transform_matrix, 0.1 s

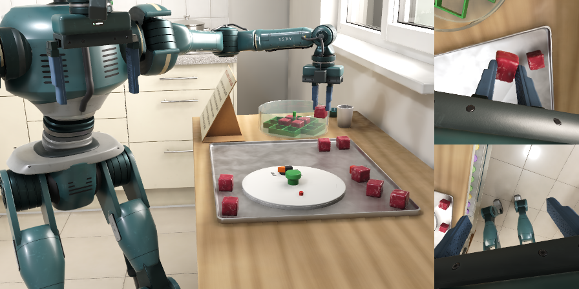R 471 -95 327, 0 0 -100, 0 -100 0, 110. L 188 696 124, 1 0 -100, 85 52 1, 27. Base. Camera 1234 -375 492, -79 52 -31, 56 83 -2
right matrix: 1.000 0.000 -0.001 0.471 0.000 -1.000 0.000 -0.095 -0.001 0.000 -1.000 0.327; gripper: 0.110
left matrix: -0.521 0.854 0.008 0.188 0.854 0.521 0.000 0.696 -0.004 0.007 -1.000 0.124; gripper: 0.027
base: 0.000 0.000 0.000

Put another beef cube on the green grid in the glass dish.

right matrix: 1.000 0.000 0.000 0.471 0.000 -1.000 0.000 -0.095 0.000 0.000 -1.000 0.327
left matrix: -0.453 0.892 0.005 0.132 0.892 0.453 -0.002 0.694 -0.004 0.003 -1.000 0.123; gripper: 0.026
